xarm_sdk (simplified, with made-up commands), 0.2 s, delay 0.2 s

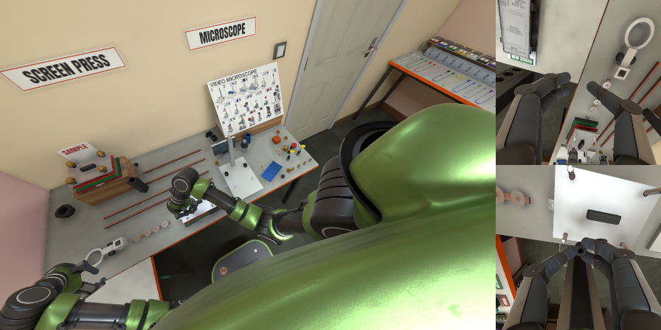R 405 98 132, 0 -1 -100, 26 -97 1, 6, tips 0 -11 145, 12 13 146, -12 11 146. L 319 441 187, -1 0 -100, 98 21 -1, 24, tips 0 21 145, 12 -20 146, -12 -20 146. Base. Camera 92 -32 879, 46 -26 -85, -49 -87 0
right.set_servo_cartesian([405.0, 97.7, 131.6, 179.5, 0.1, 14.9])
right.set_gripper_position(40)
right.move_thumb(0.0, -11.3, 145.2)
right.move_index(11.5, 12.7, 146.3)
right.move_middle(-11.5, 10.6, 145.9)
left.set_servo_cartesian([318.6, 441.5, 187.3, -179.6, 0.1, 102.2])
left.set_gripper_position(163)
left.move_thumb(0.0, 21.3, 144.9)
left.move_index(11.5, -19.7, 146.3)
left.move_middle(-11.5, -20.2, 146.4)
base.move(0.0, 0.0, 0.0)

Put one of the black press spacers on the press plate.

right.set_servo_cartesian([395.1, 126.7, 126.9, 180.1, 0.1, 19.9])
right.set_gripper_position(0)
right.move_thumb(0.0, -2.6, 141.5)
right.move_index(11.5, 4.1, 142.8)
right.move_middle(-11.5, 4.1, 143.2)
left.set_servo_cartesian([318.5, 441.5, 187.3, -179.7, 0.1, 102.2])
left.move_thumb(0.0, 21.2, 145.0)
left.move_index(11.5, -20.0, 146.3)
left.move_middle(-11.5, -19.9, 146.6)
